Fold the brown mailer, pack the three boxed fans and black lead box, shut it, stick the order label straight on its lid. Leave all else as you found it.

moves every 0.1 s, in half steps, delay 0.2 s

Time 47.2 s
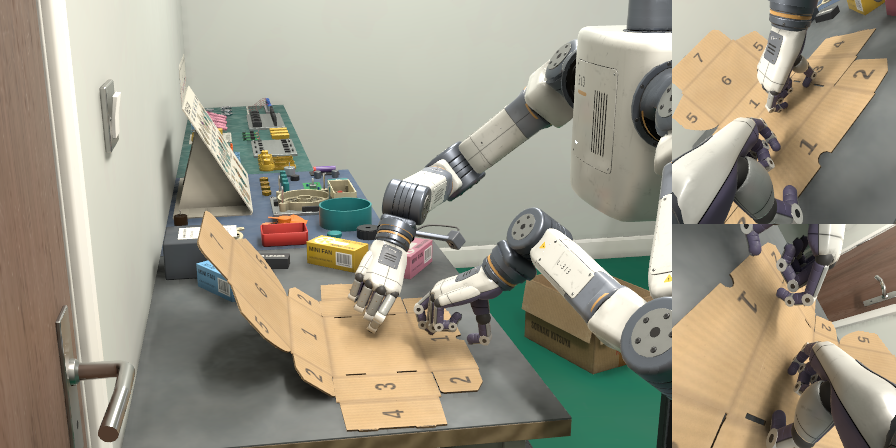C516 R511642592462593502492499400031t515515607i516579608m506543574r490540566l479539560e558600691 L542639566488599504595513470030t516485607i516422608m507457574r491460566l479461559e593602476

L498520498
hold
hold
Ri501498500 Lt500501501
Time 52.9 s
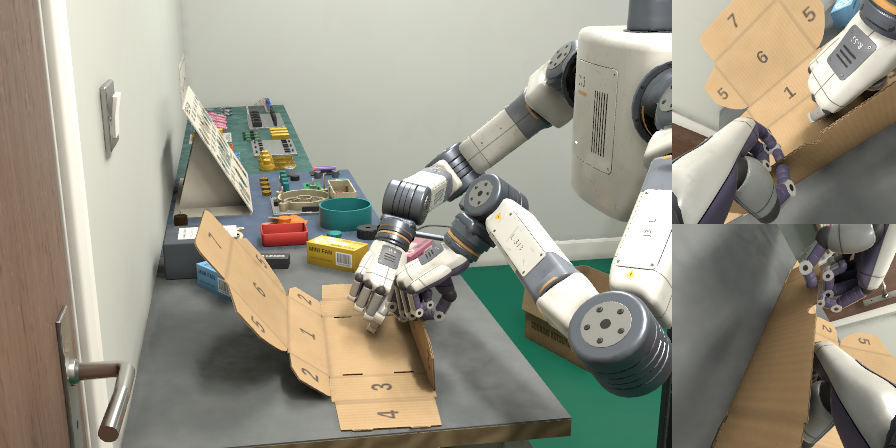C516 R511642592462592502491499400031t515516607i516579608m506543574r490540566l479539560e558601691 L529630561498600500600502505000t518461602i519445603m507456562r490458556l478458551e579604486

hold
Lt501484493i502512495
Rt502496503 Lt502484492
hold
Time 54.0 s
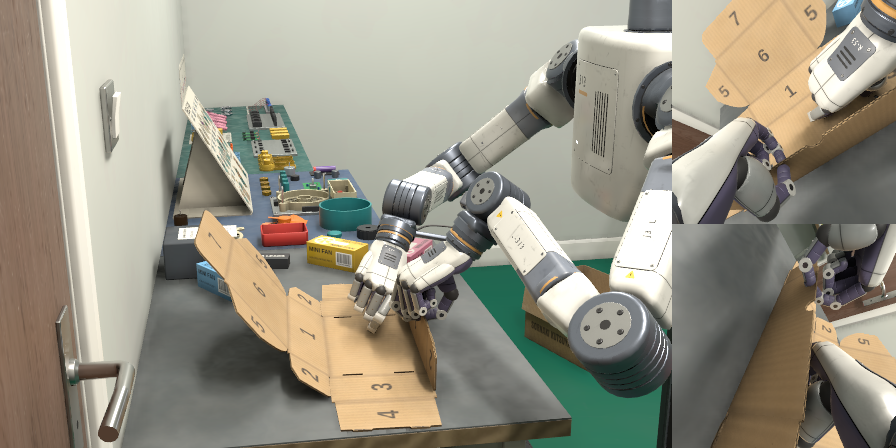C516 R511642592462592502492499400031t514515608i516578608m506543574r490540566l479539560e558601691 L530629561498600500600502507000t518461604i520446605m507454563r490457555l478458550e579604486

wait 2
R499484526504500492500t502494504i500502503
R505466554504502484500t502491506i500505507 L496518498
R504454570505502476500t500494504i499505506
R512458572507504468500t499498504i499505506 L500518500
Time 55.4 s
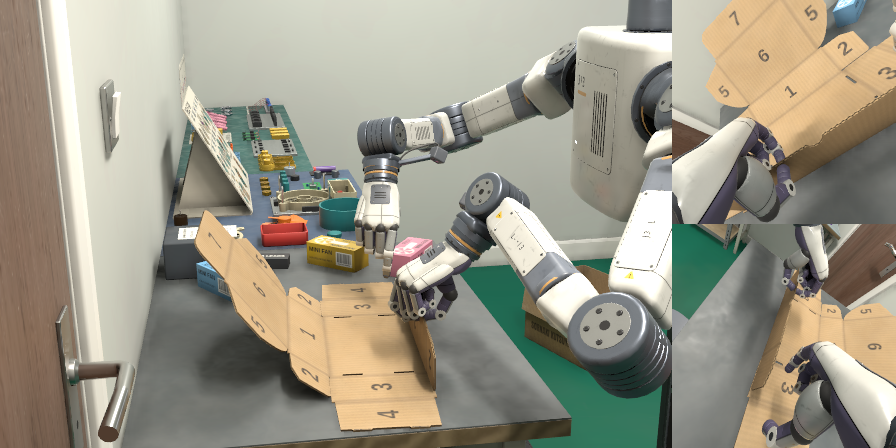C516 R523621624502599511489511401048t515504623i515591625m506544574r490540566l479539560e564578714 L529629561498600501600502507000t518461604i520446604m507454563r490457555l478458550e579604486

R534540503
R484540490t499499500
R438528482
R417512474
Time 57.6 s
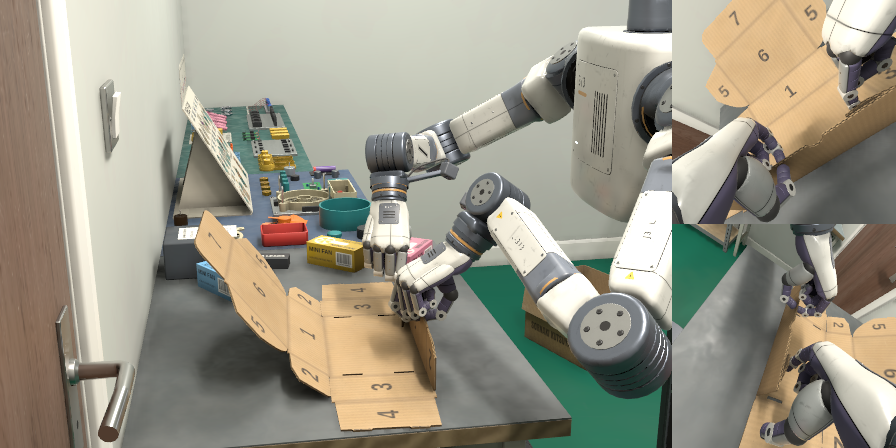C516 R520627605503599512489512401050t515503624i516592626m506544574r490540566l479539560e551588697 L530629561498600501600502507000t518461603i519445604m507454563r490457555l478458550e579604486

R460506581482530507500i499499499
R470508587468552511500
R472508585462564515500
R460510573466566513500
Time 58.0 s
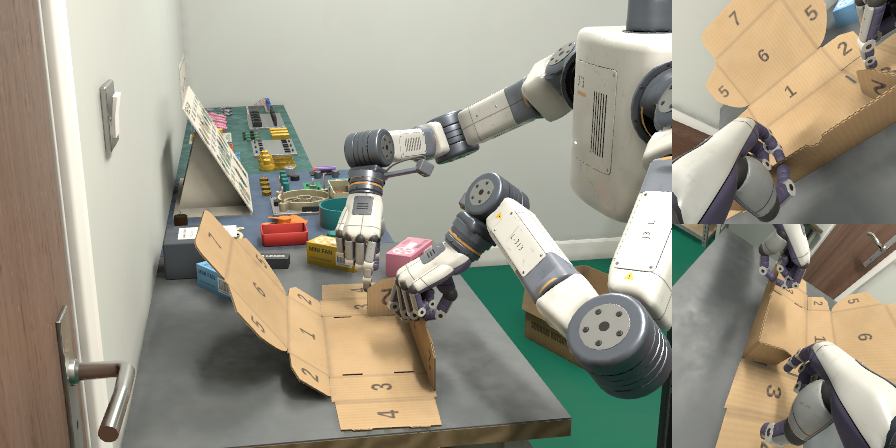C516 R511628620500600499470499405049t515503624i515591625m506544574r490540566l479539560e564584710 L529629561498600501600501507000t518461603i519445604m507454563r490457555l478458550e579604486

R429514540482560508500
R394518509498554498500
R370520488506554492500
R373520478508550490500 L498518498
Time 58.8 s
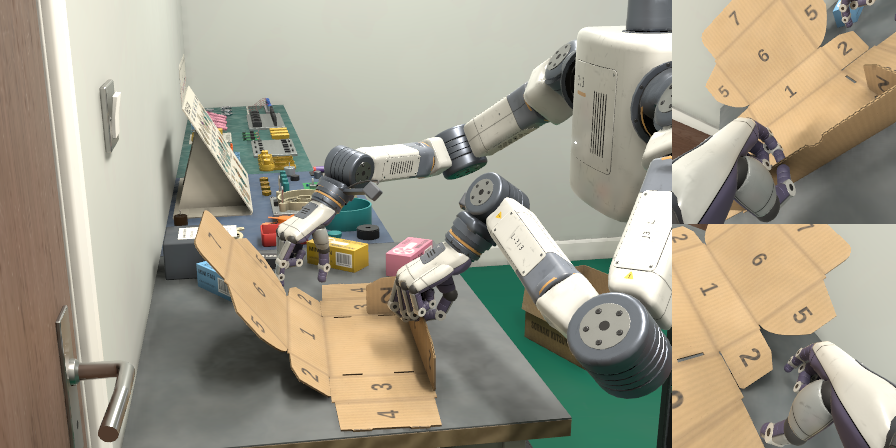C516 R481633622493599493417490445049t515503624i515591625m506544574r490540566l479539560e560594700 L529629561498600500600502507000t518461603i519445604m507454563r490457555l478458550e579604486

R576476492502486498500
R569466478504474494500i501497501
R545466451506462494500i502495501
R518474428510454496500i503497501
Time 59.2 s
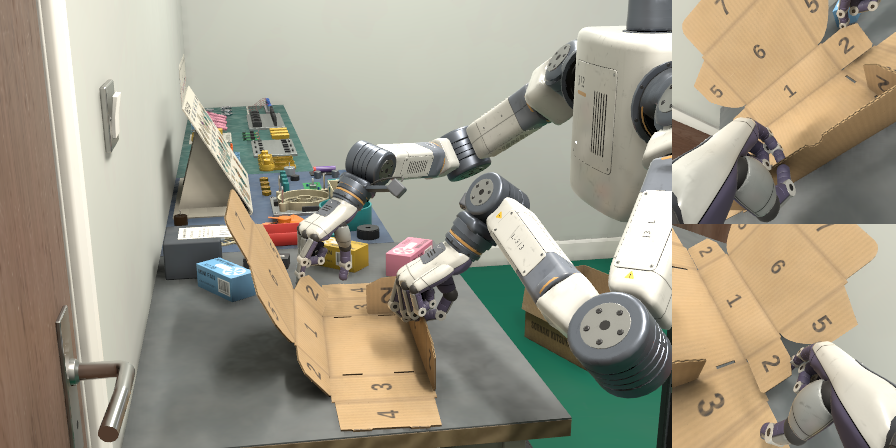C516 R495628619494600494422491438050t515503624i513592624m506544574r490540566l479539560e563593704 L529629561498600500600502507000t518461604i520445604m507454563r490457555l478458550e579604486

R490496418516452504500i503498501
R468516419522454513500
R458536431525464521500
R458544445525474525500
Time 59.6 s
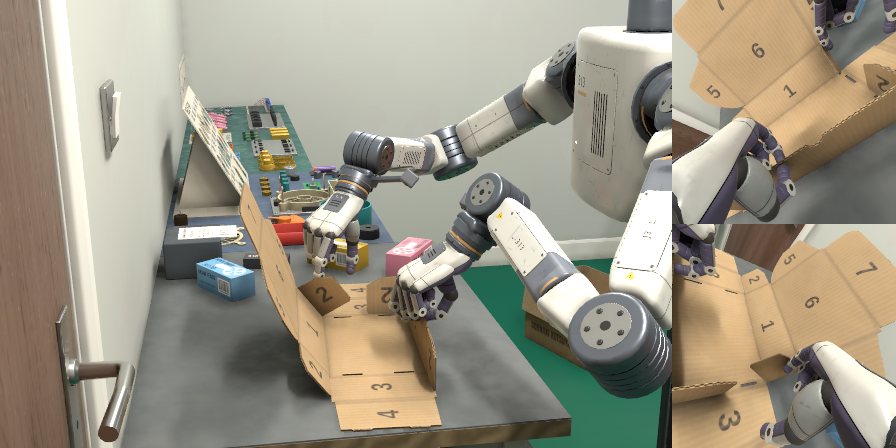C516 R495626605491600502445497417048t515503624i516588626m506544574r490540567l479539560e552592694 L529629561498600500600502507000t518461603i520445604m507454563r490457555l478458550e579604486

R473534467518486516500i500502500
Ri500503500
R496502500500500502500
Ri500503500e500494504
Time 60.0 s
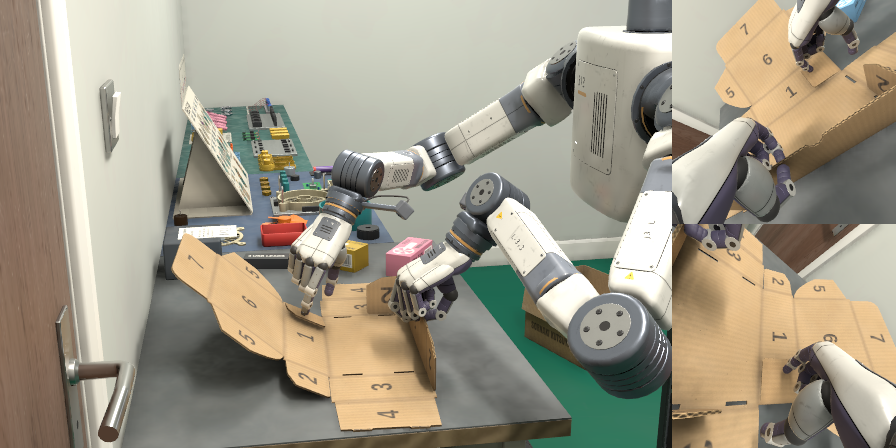C516 R489631598479597513456502410049t515503624i516589626m506544574r490540566l479539560e547594685 L529629561498600500600502507000t518461603i520445604m507454563r490457555l478458550e579604486

hold
Ri499502499
hold
R500500502498502498500
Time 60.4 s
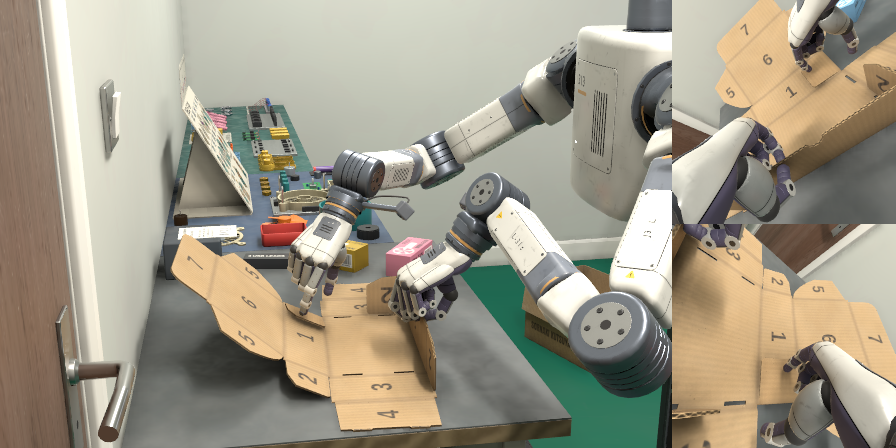C516 R489631598479597512455501411049t515503624i516591626m506544574r490540566l479539560e547593686 L529629561498600501600502507000t518461604i520445604m507454563r490457555l478458550e580604486

R515478518488508488500
R533458539477516477500i499500500
R542452557475526475500
R544462563481528477500i500499500
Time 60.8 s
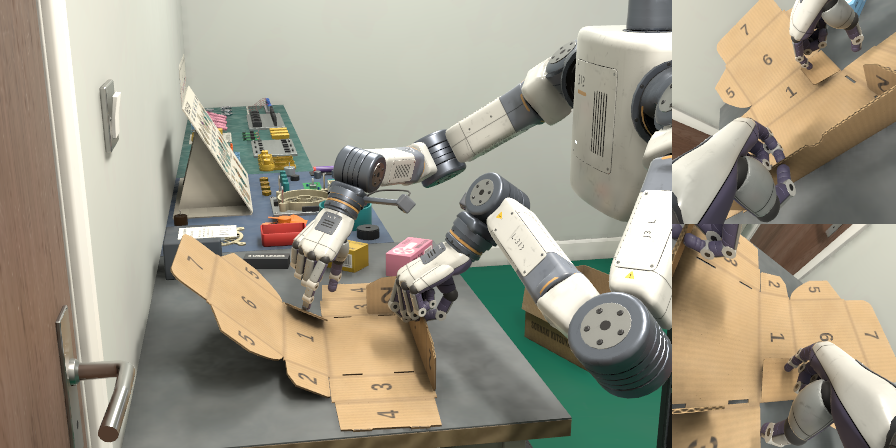C516 R493627601487599505450498413050t515503624i515592625m506544574r490540566l479539560e550592691 L529629561498600501600501507000t518461603i520445604m507454563r490457555l478458550e580604486

R530474565485502480500
R512484562487470480500
R498490556485448482500
R493492544481442479500
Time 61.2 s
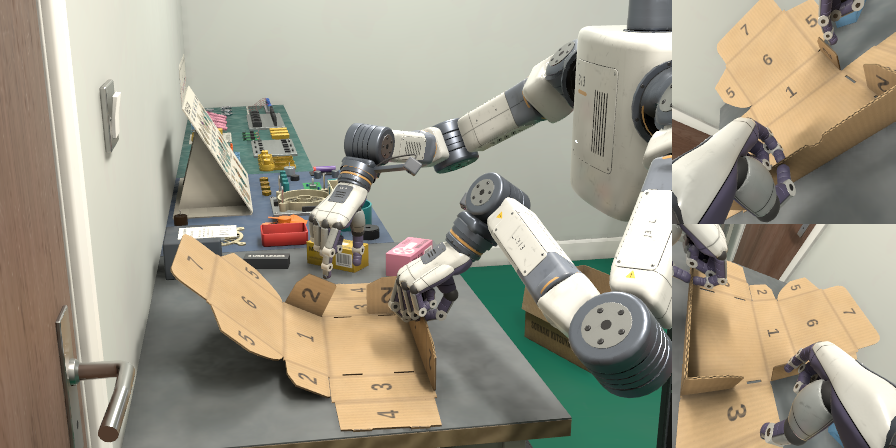C516 R501621614501600494448495415049t515503624i515591625m506544574r490540567l479539560e558587704 L530629561498600501600502507000t518461604i520445604m507454563r490457555l478458550e580604486

R492500516477444473500
R488504488475450465500
R489510466475452463500
R489512458477456465500
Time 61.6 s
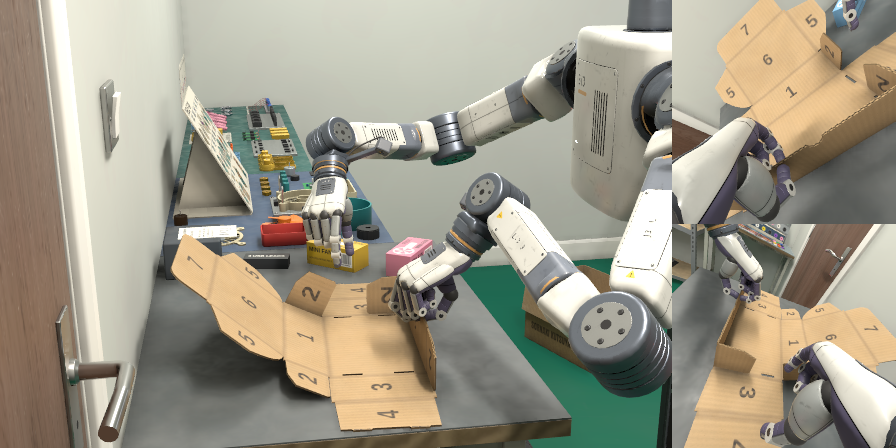C516 R500620617528594482486485402049t515503624i515591625m506544574r490540567l479539560e553587699 L530629561498600500600502507000t518461604i520445604m507454563r490457555l478458550e580604486

R493510468485472476500
hold
hold
hold
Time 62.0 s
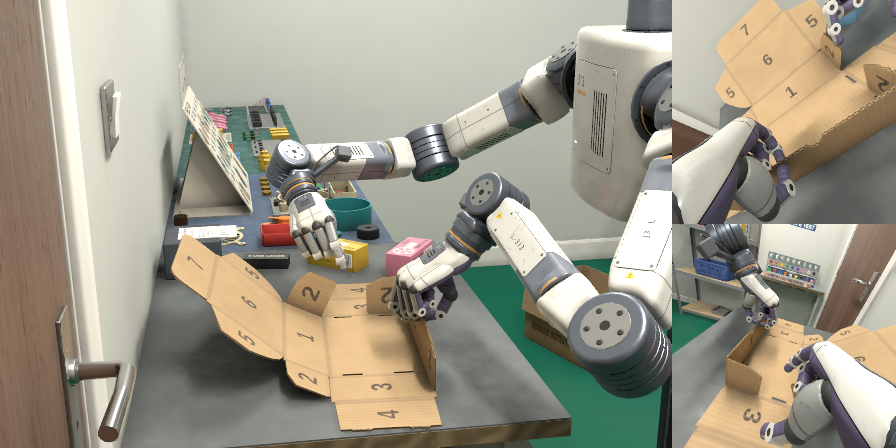C516 R500621612544588479500477403049t515503624i515591625m506544574r490540567l479539560e545590686 L529629561498600501600502507000t518461603i520445604m507454563r490457555l478458550e579604486

R496504500500500500500
hold
hold
Rt505503501i500503500m500500501
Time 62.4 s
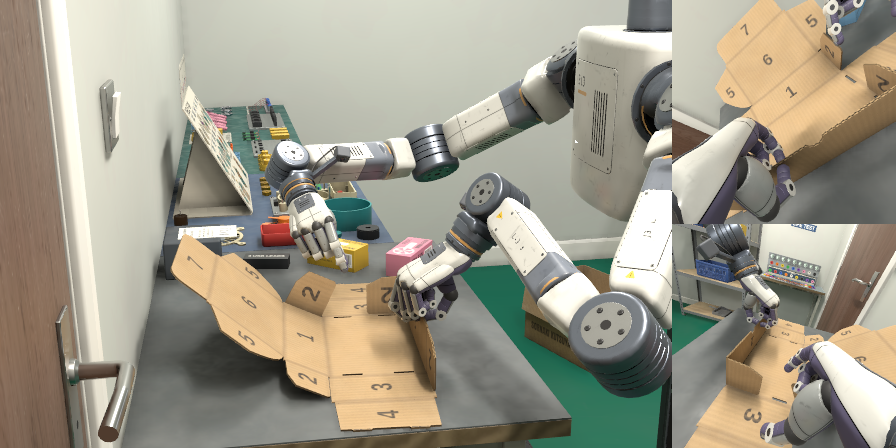C516 R500621612544588479500477403049t515503624i515591625m506544574r490540567l479539560e545590686 L529629561498600501600502507000t518461604i520445604m507454563r490457555l478458550e580604486

Rt532520500i502512498m500499515r500499504l500500501
Rt553546487i506534488m498529545r498509534l499500514
Rt550568468i508543478m498582544r494551553l492520539
Rt518576454i509536476m499602514r493595531l481562538
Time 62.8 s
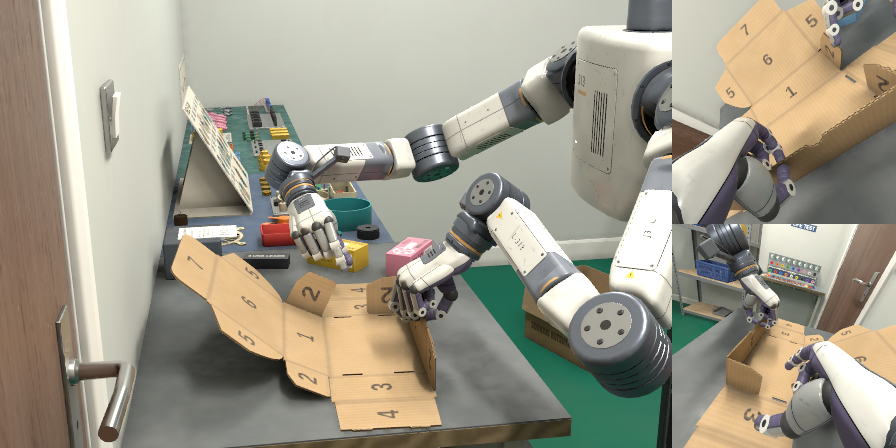C516 R500621612543588479500477403039t547521624i517606622m505545595r490539576l479538563e545590686 L529629561498600501600502507000t518461604i520445604m507454563r490457555l478458550e580604486

Rt489560460i507519484m501577486r495589501l480580511
Rt481534477i504509491m501532482r497552481l485560488
Rt487512493m500510491r500516489l497527483
Rt493503499m500506493r500508493l501508492
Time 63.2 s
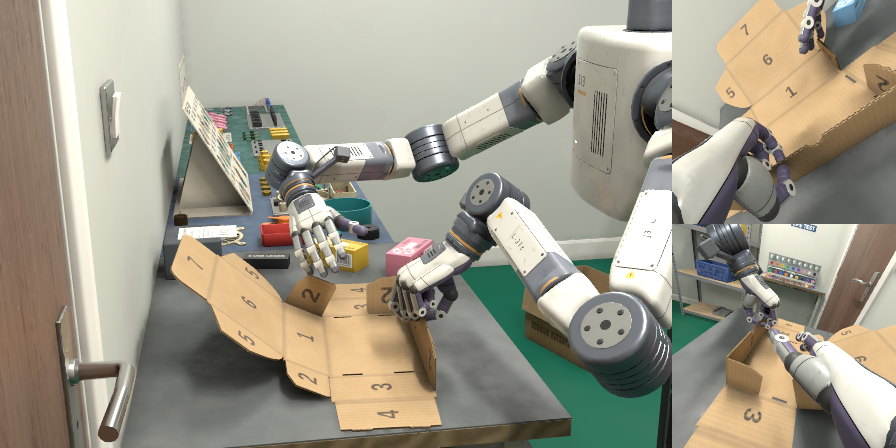C516 R500621612543588479500477403029t562600575i526642599m504647609r483636606l459614594e545590686 L529629561498600501600502507000t518461604i520445604m507454563r490457555l478458550e580604486

R496504496500500496500t497501501r500506495l502504496
R488516484503504478500m500503497r500504496
R479532467505506456500
R475540459506508444500t499501499r500501499
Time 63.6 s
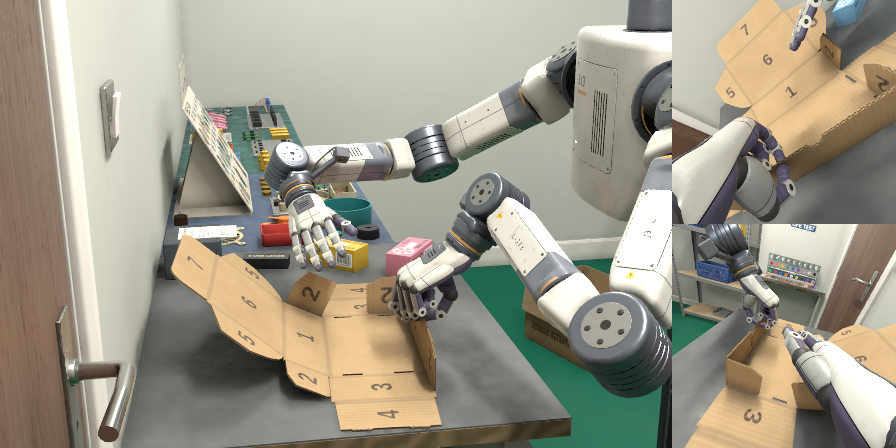C516 R499623610551583479496478403030t556603575i527644597m504653602r482644598l460622585e544590684 L530629561498600500600502507000t518461604i520445604m507454563r490457555l478458550e580604486

R479540459508508444500t501500499r500500499
R497534474505506464500
R516526488502502484500t499500500
R528516501500500496500t499500500
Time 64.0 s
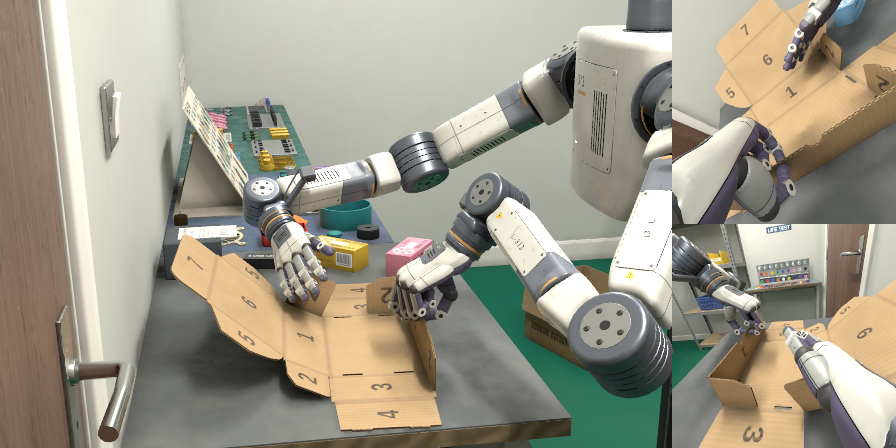C516 R498628603574564479486484402030t556604574i527644597m504653602r483644598l460622585e537591666 L529629561498600501600501507000t518461603i520445604m507454563r490457555l478458550e580604486

R530506503498500500500
R532504503492498512500
R536508503487494522500
R526510503490494518500e523514535
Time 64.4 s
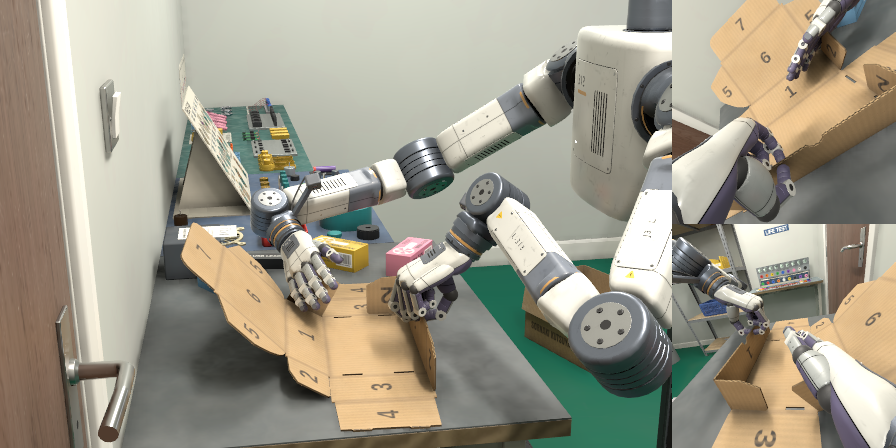C516 R503629603572565478487481403030t555604574i527644597m504653602r483644597l460623585e541595672 L529629561498600501600502507000t518461604i520445604m507454563r490457555l478458550e580604486

Re510504516
R502510500500500498500
hold
hold
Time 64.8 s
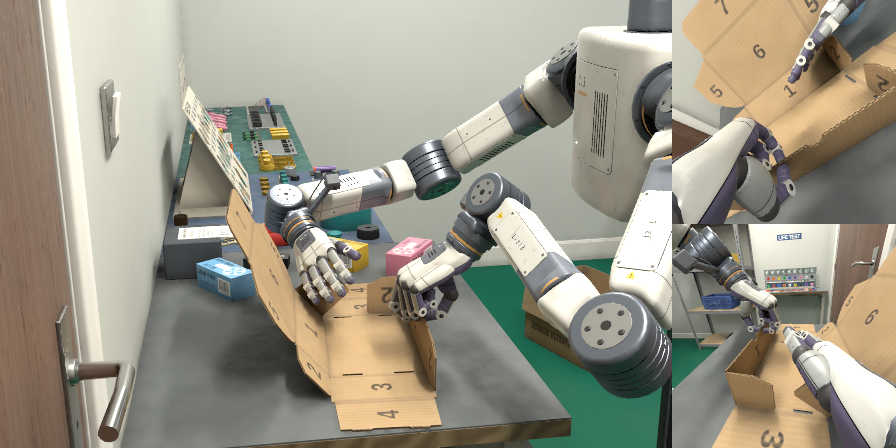C516 R507630603566571476491476403030t555604574i527644597m504653602r483644597l460623585e544596677 L530629561498600501600502507000t518461604i520445604m507454563r490457555l478458550e579604486

R520518501493496520500
R538530501485490542500l499500501
R546542503483486554500
R540546503483486552500
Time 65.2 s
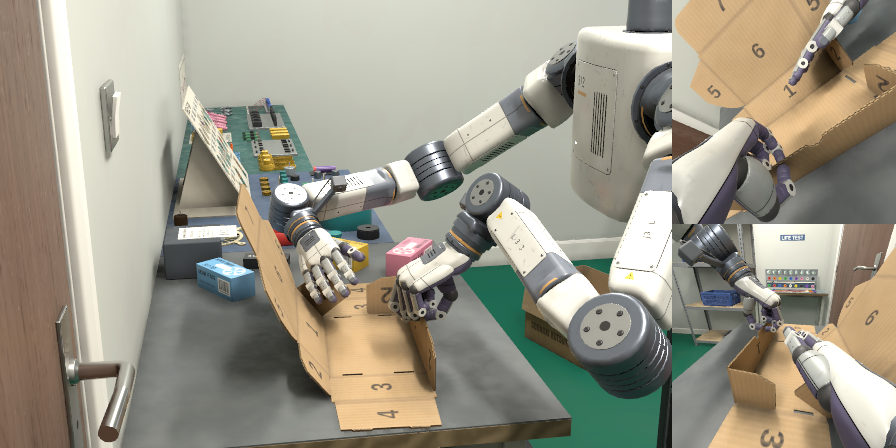C516 R511633603552581473501468405030t555604574i527644597m504653602r483644597l460623585e548598681 L529629561498600501600502507000t518461604i520445604m507454563r490457555l478458550e579604486

R530548503487488542500
R520542501491492530500
R508530500496496516500
R502518500l501500500
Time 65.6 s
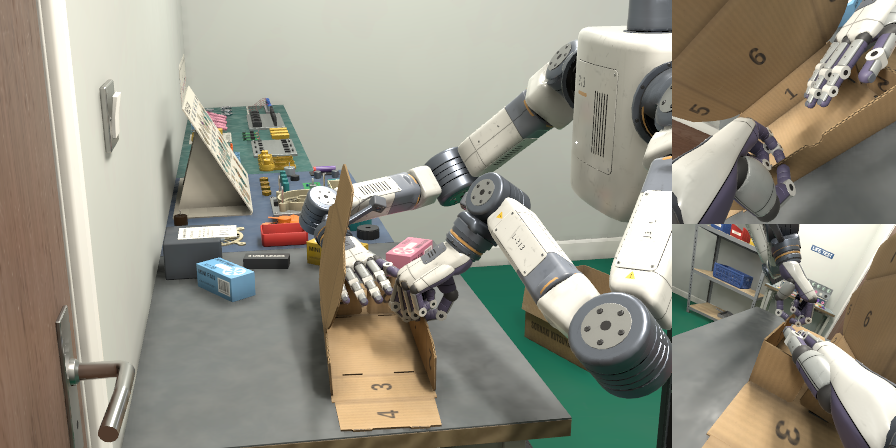C516 R515640603529590468517462409030t555604574i527644597m504653602r483644597l459623585e557603688 L530629561498600501600502507000t518461604i520446604m507454563r490457555l478458550e579604486

Rt502500500
R500514502502498498500l501500499
Rt499500501
Rt499500501
R500516500
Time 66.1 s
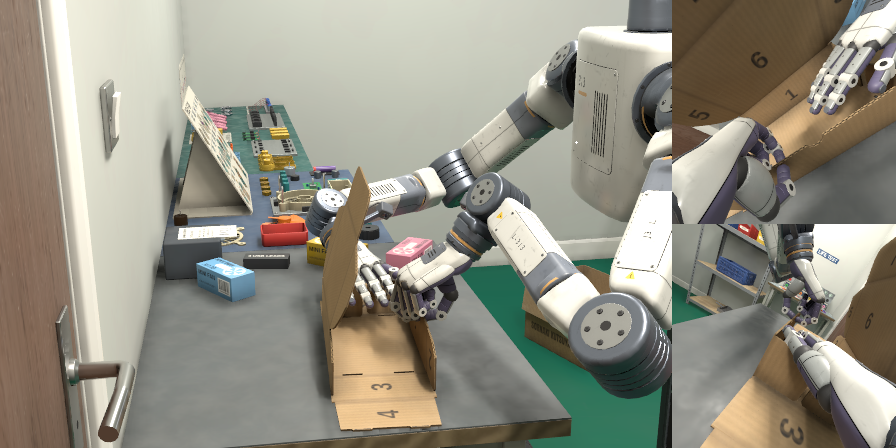C516 R515640603528591468519462409030t557604574i527644597m504653602r483644597l461622587e558603688 L530629561498600501600502507000t518461604i520446604m507454563r490457555l478458550e579604486

R500520496t499500501l499502497
R502522492t500500501
R502524490l499502496
R502522492502500496500t500499502l499502496
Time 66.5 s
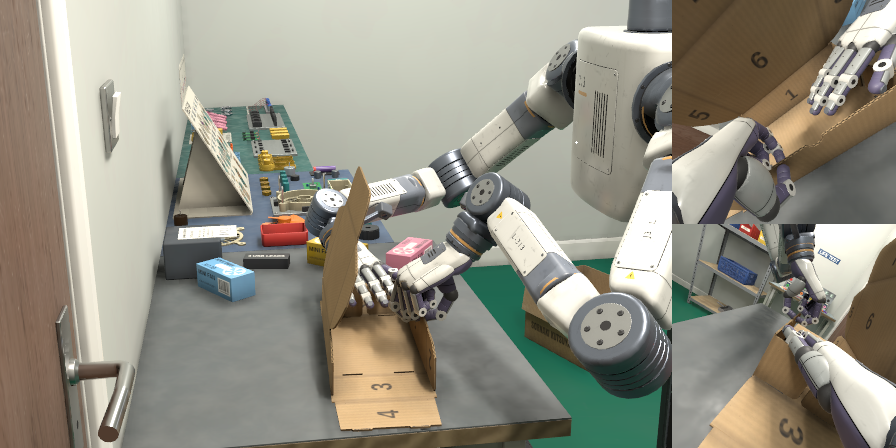C516 R515641603528591468519462409030t557604573i527644597m504653602r483644597l461621587e558604688 L530629561498600500600502507000t518461604i520445604m507454563r490457555l478458550e579604486

Rt499499502l499503495
Rt498499503l499503494
R500522498l499504493
Rl499504492
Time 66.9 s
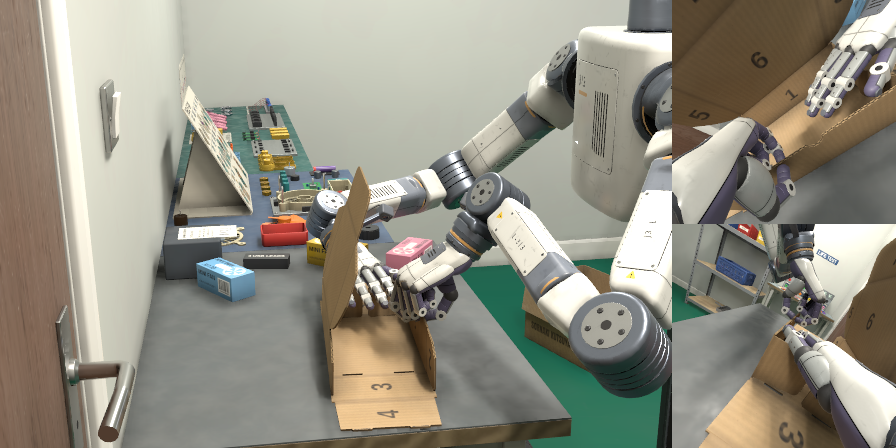C516 R515641602528590467518461410029t556604573i527644597m504653602r483644597l460622586e558604687 L530629561498600500600502507000t518461604i520445604m507454563r490457555l478458550e579604486

Rl499504492 L496504500500500500500t502487493i502511495
R502524498t498499503l499504493 L496506498500500498500t501490495i501508497
R502526500l499504492 L498508498500500496500t501493497i501506498
Rl499503493 L500506498t500498499i500502499
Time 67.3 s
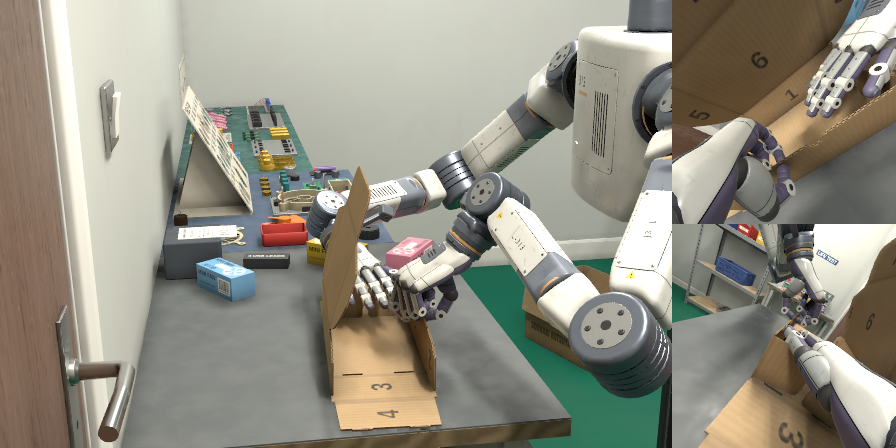C516 R515641601528590467518461410029t556604574i527644597m504653602r483644597l459626582e558604687 L529629561498600501600502507000t518460604i519446605m507454563r490457555l478458550e579604486

Rl499503492 L500498498t500501499i500500499
Rl500502493 L500480498t500503500i500498500
R502524500t498499503l500502494 L498460498t500501500i500500499
Rl500502494 L492452498500502496500t500502500i500499499
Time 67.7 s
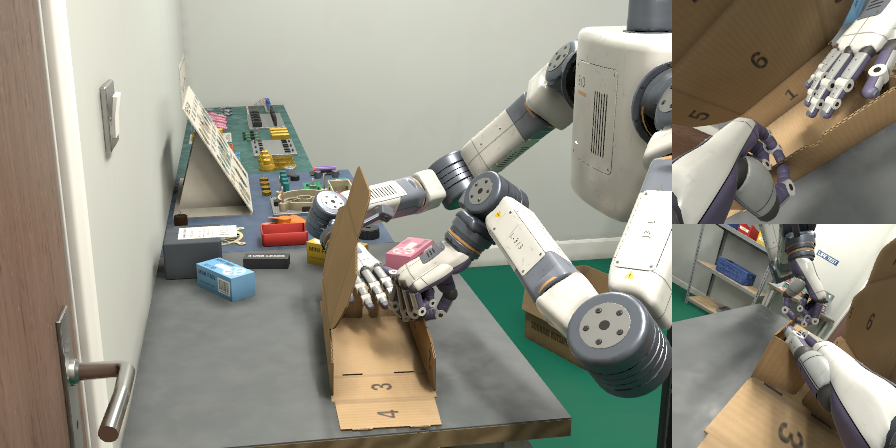C516 R515641602528590467519461410029t555604574i527644597m504653602r483644597l458629576e558604687 L530628561500600500600500507000t518461604i519444605m507454563r490457555l478458550e579604486

Rt499498504l500499500 L484454500498506490500t500506501i500495500m500501502r500501501l500501501
L470464499497514476500t500509502i499490502m500501505r500503503l501503503
R502526500l501497504 L458472497495524462500t500507502i499493502m500500506r500501505l500501504e444460512
Rl501498504 L450476495495530454500t499509501i498491502m500500506r500501504l501501503e434438506
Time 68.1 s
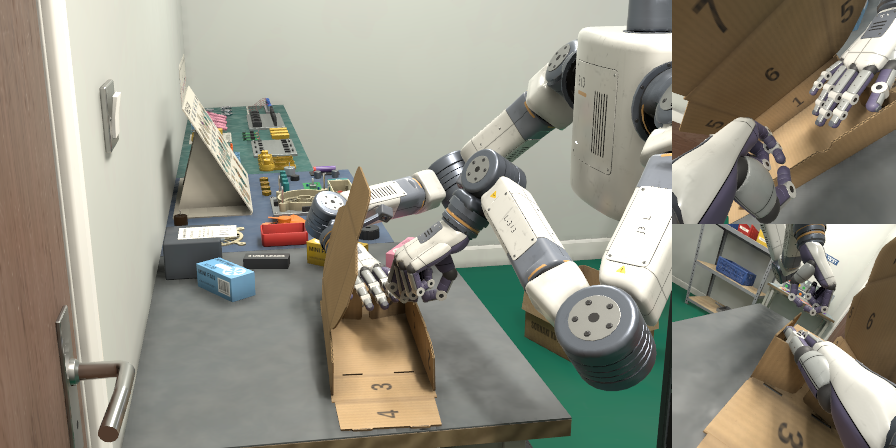C516 R515641601528590467518461410029t555604575i527644597m504653602r483644597l459629573e558604687 L527618561507600499600493503005t518467605i519439605m507455565r490458557l478460552e572601488

Rt500498503l501498505 L446478497495530452500t499507501m499500505r500501507l501500506e428424506
Rl500498505 L446480497495530452500t499509501i499492501m499501505r500501505e430418512
Rl500498504 L444482496495528454500r500500504e433418520
Rl500498504 L434486496497520468500t498506500i499494500m500501502e445422518
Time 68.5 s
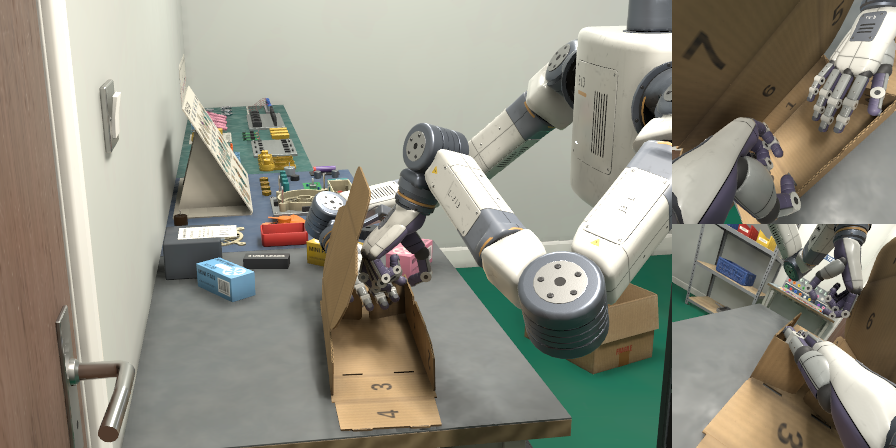C516 R515641601528590467518461410030t555604574i527644597m504653602r483644597l460627578e558604687 L520614560535593492592464486018t517476606i517431607m506456571r490460563l479461557e558587490

Rl500498503 L422492494498510484500t498505500i499495500r500500501l500500501e457440521
Rl500498503 L414498492t499505501i499495501e467464527
L422500488502502502500t500504503i499494504
Rl500498502 L483498472506520510500t500504505i499492506
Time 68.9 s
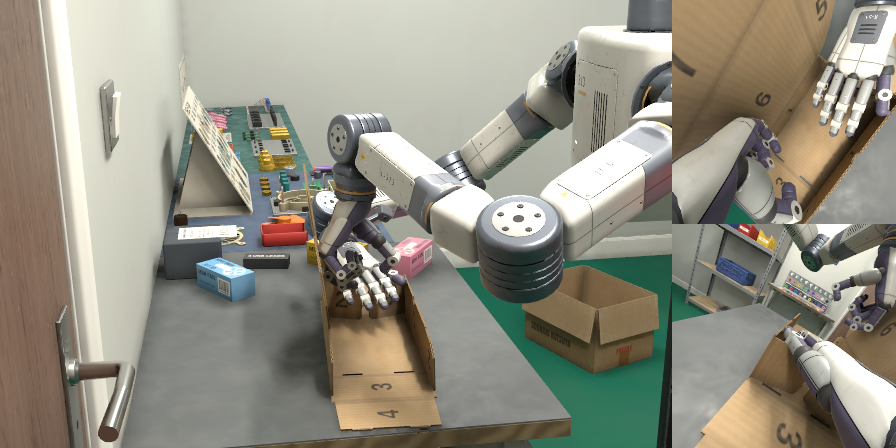C516 R515641601527590467519461410030t556603575i527644597m504653602r483644597l460624582e558604687 L505611558551584484581446476028t515484607i516424608m506457574r490460566l479461560e548574495

Rt499499502l501498503 L551496453511538520500i499492506
R506526502l501498503 L596496441513548524500t500504505i499492506
Rl501498503 L604496437515552524500t500504505i499492508
Rt500499502l500498503 L596502437515554520500t500505506i500498505
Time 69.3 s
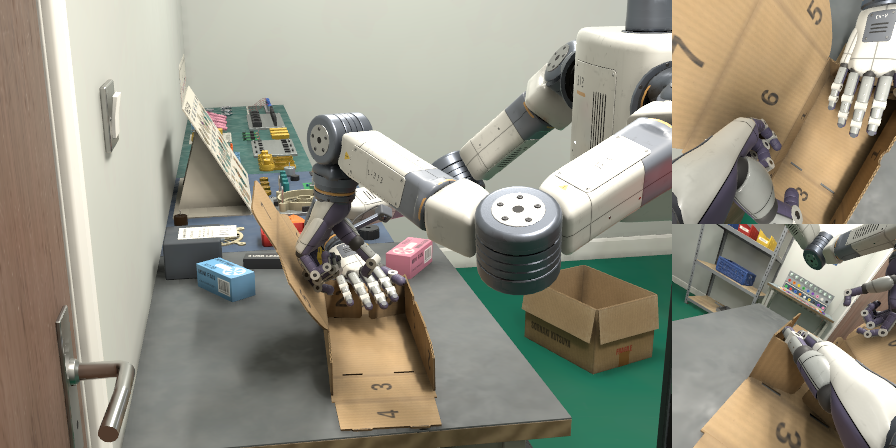C516 R515641601527590467519461410030t555604575i527644597m504653602r483644597l460623584e558604687 L508610552540590481580456459037t515488612i515416615m506457574r490460566l479461560e557575483

Rt499499502 L582510436516556516500t500502504i501500504
Rt500499502 L564518430516558514500t500502505
L548526425518560510500t500503505i500499504
L538532425518562508500t500504505i500499503
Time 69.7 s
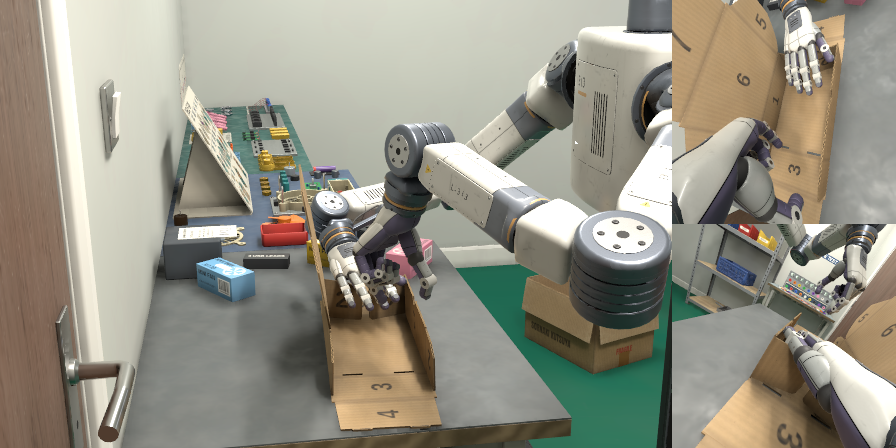C516 R515641601528590467519461410029t554604575i527644597m504653602r483644597l460621587e558604687 L525610539518596480563473427044t515492618i515411622m506457574r490460566l479461560e581574464

Rt500499502 L538536433516560508500t499503503i500499502
Rt501499502 L553544453512542506500t501502502
L563552476506522502500
L530550495t500500501
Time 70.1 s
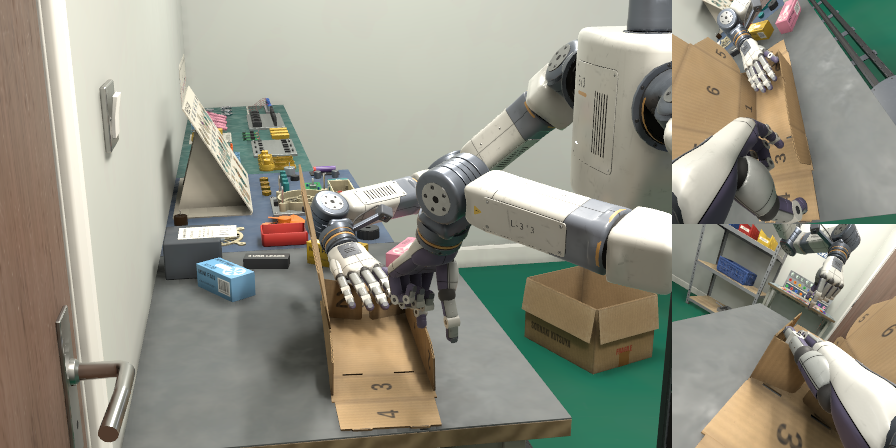C516 R515641601528590467519462410029t555604574i527644597m504653602r483644597l460621587e558604687 L535618524503599488527487404049t515497624i515409625m506457574r490460566l479461560e600568455

Rl500500499 L482542506t499500500
L436526512e447536521
Rl500501498 L413512518e427538530
Rl500501499 L417502538
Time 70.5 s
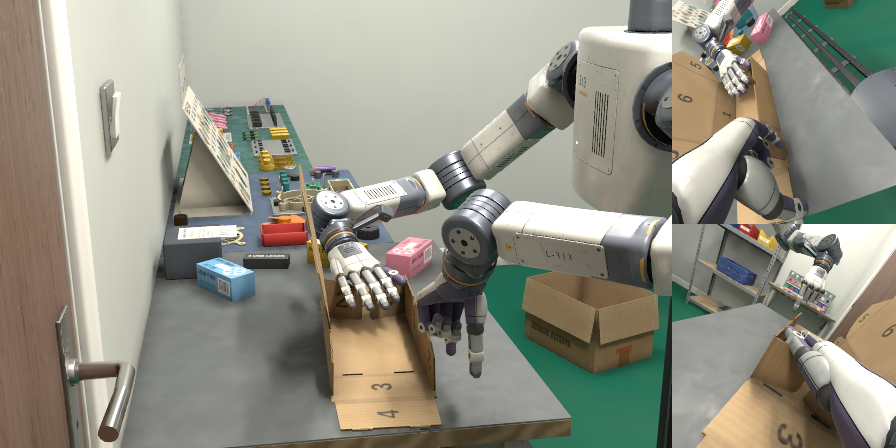C516 R515641601528590467519462410029t555604574i527644597m504653602r483644597l460621587e558604687 L537626524503599488523488403049t515497625i515409625m506457574r490460566l479461560e600571456

Rt501498503 L432500560
Rl500500501 L462500579
L490502590i498497500
Rt502497503l500501500 L522502587
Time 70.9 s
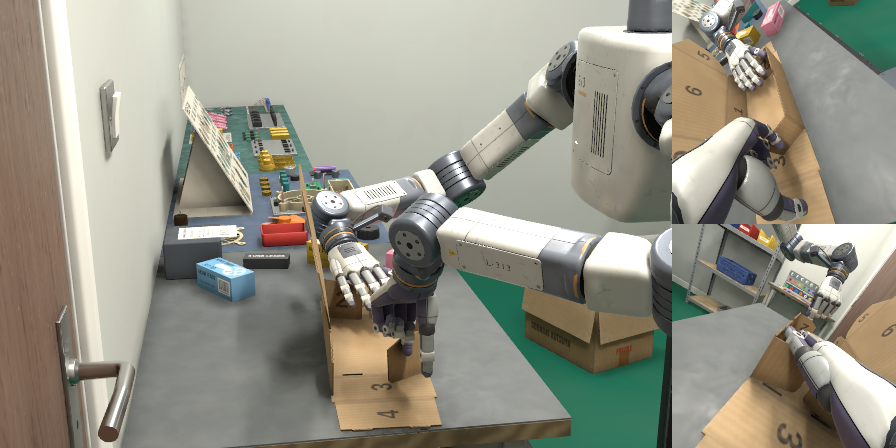C516 R515641601528590467519462410029t555604574i527644597m504653602r483644597l460622585e558604687 L522626535503599488523488403047t515497624i516413625m506457574r490460566l479461560e585578464

Rt503497503l500501499 L542502571i499496500
Rt502497503l500499500 L535502541i500497500
Rl500497503 L514502514i501498500
Rl499501499
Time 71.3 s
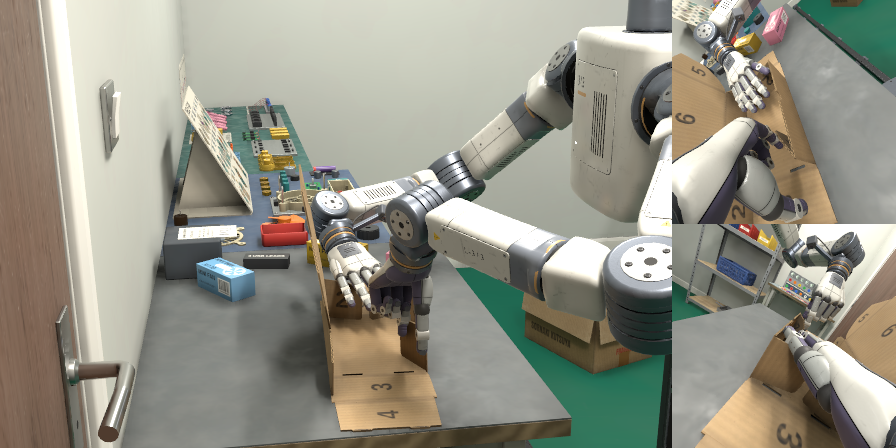C516 R515641601528590467519462410030t556604574i527644597m504653602r483644597l460623586e558604687 L528626549502599488523488404050t515497624i514408625m506457574r490460566l479461560e580582468

Rl499503496 Li501500500
hold
Rl500502497 Li501501500
hold
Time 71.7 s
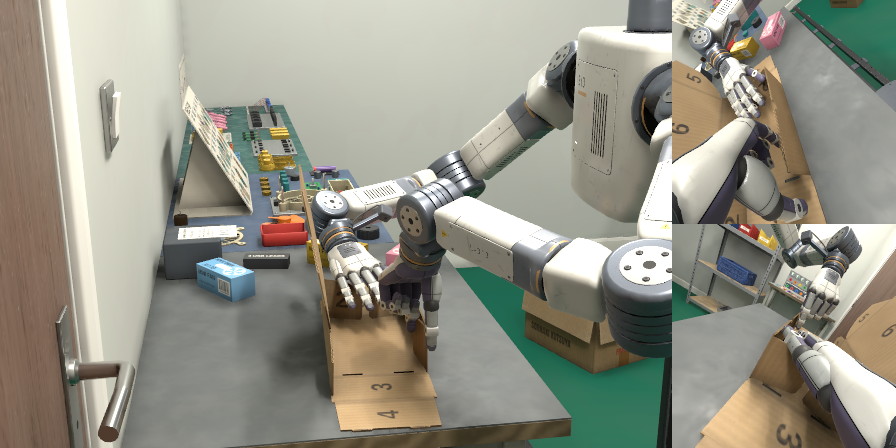C516 R515641601528590468519462410030t557603574i527644597m504653602r483644597l460622586e558604687 L528626549503599488523488404050t515497624i515408625m506457574r490460566l479461560e581582468

Rl500502496 L492502496
Rl499502496 L469502475
Rl499502496 L443502450i500501500
Rt499499503l499501496 L440502426504492502500
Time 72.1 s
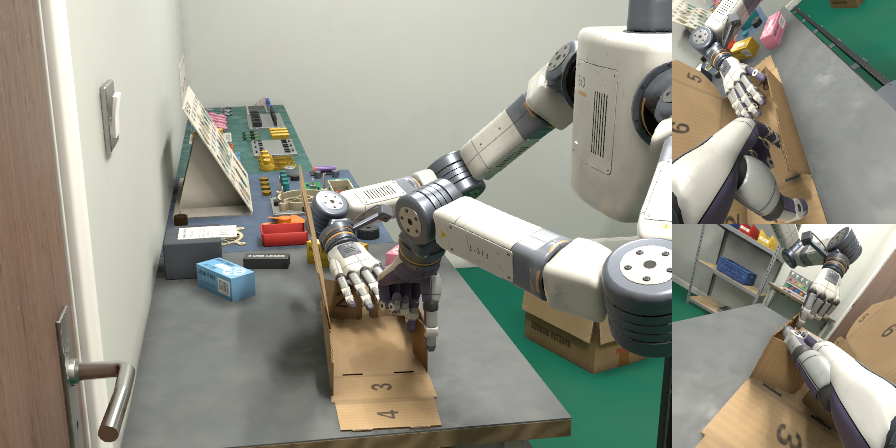C516 R515641601528590468519462410031t557603574i527644597m504653602r483644597l460623586e558604687 L525626546502599488523488404050t515497624i515408625m506457574r490460566l479461560e580582468

Rl499501496 L454504415510482504500
L471506405524460511500
Rt498499503l500500498 L481508403535440519500
Rt500498503l500501498 L476512413539428525500
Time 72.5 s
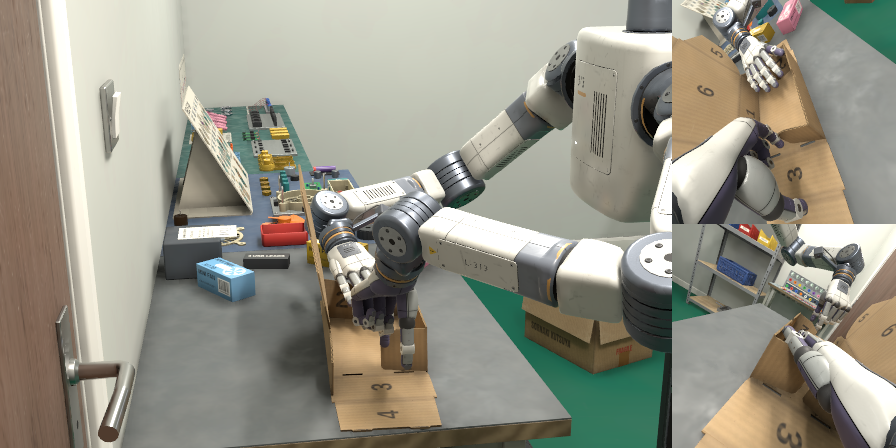C516 R515641601528590467519461410030t556604574i527644597m504653602r483644597l459624582e558604687 L517627531500600496537497407050t515497624i515409625m506457574r490460566l479461560e589579462

L464514435535428527500e581466470
Rt500498503l500501500 L451516465527436525500e542490489
L446516493521446523500e520530509
L446518511517452522500e517582530
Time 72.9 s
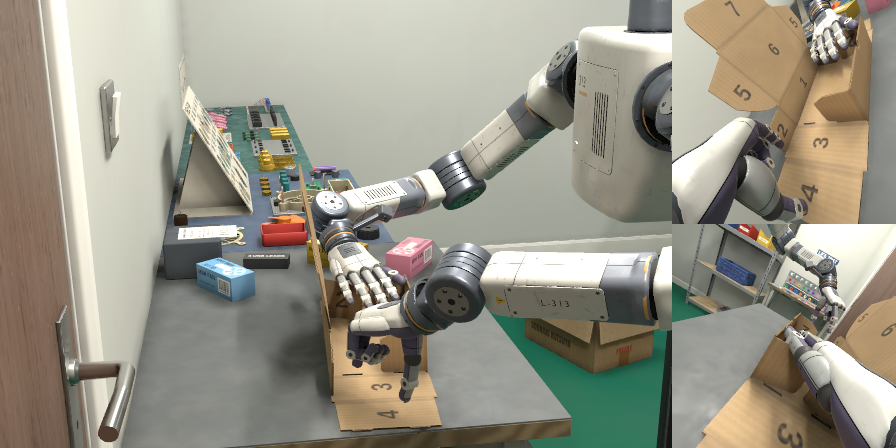C516 R515641601528590467519461410030t555604574i527644597m504653602r483644597l459625580e558604687 L510629518479597516574526438050t515497624i515409625m506457574r490460566l479461560e606573455

Rl500499502 L457516531512466516500e513604546
L477514553e501594548
Rl501499502 L517506554498502498500e503542522
L561500540492514490500e518486489
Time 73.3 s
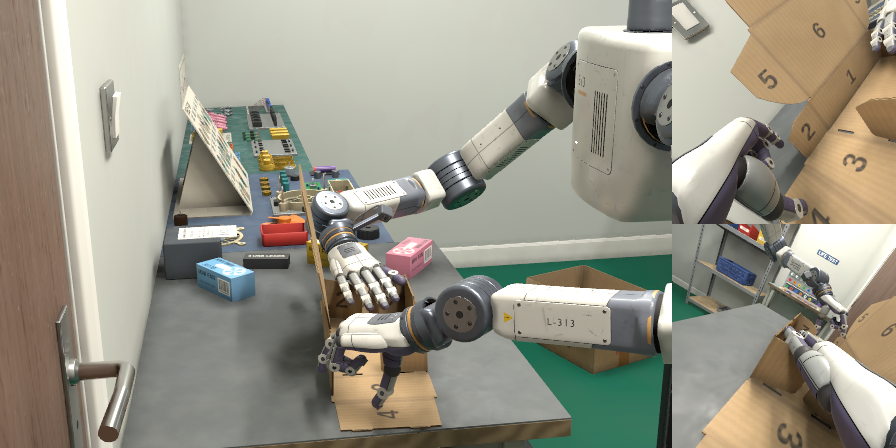C516 R515641601528590467519462410030t555604574i527644597m504653602r483644597l460624582e558604687 L501632523465592518582539459050t515497624i515409625m506457574r490460566l479461560e608590463

Rl500499502 L571492542485528480500e497462478
Rl500499502 L554490562477540471500
Rt500498502l500499502 L516486578467548473500
Rl500498502 L484486584459548481500i501501500
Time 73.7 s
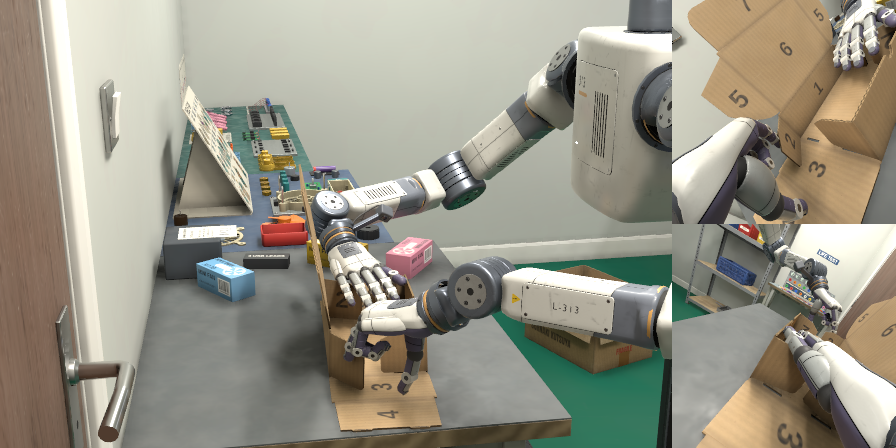C516 R515641601528590467519462410030t555604574i527644597m504653602r483644597l460624584e558604687 L514630533479597513578525442050t515497624i514409625m506457574r490460566l479461560e606586461

Rt499499502l500498503 L454490579456540497500
Rt502498502 L436492566458532513500i501499500
Rt503498502 L449496541472518515500
Rt502498502l500500501 L474498515488508508500i500498500
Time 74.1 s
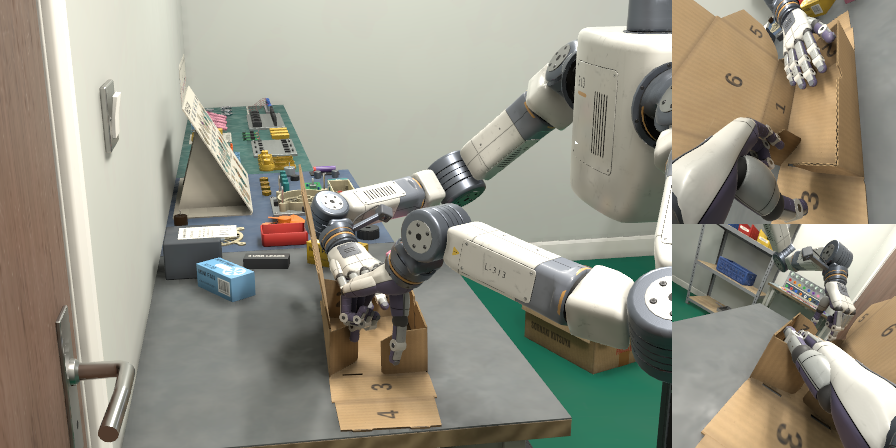C516 R515641601528590467519462410030t555604574i527644597m504653602r483644597l460622586e558604687 L508628547483598489558501419049t515497624i515411625m506457574r490460566l479461560e583592472

Li500498500
L496502498i500498500
hold
hold
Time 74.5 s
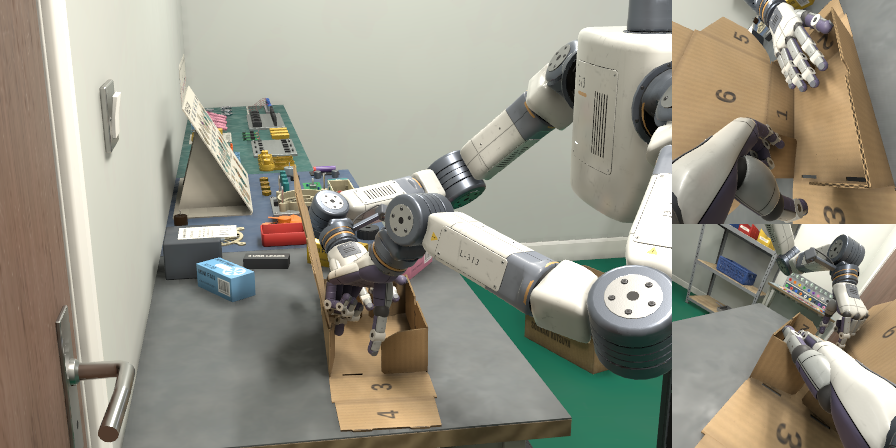C516 R515641601527590467519462410030t557603574i527644597m504653602r483644597l461621588e558604687 L505627549479596484555498417049t515497624i516410626m506457574r490460566l479461560e579592475

Rt499499503
Rt498499503l499501498 L498502498502498498500i499499500
Rt497499503 L522504485514492490500
Rt495500502l499502497 L553506465529484481500
Rt495500502 L564508444536478483500
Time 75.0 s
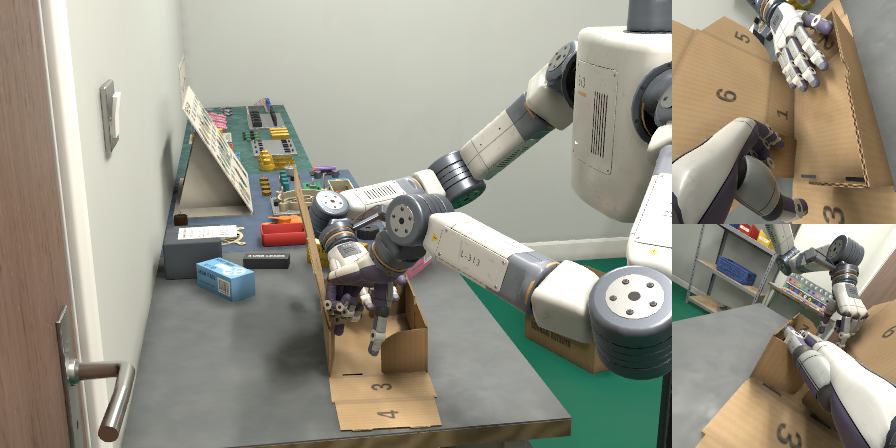C516 R515641601527590467519461410030t554604574i527644597m504653602r483644597l460621588e558604687 L508628547483598489558501419050t515497624i515409626m506457574r490460566l479461560e581592473

Rt497500502 L554508431536476493500
Rl500502496 L531506449524482499500i500501500
Rt498500502l500502495 L511504478
Rt497500502l499503494
